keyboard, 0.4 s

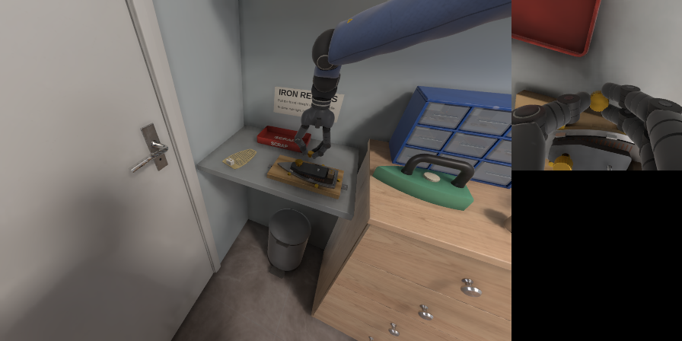R 215 392 622, 0 100 2, 98 0 -22, 12, tips 0 -19 176, 15 15 177, -15 17 178. Base. Camera 1301, 0 62 79, 100 0 0

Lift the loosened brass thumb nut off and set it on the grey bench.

> d1 f21 w3 k1 e2 x12 thumb 0 -17 7 index 0 13 5 middle 0 15 6
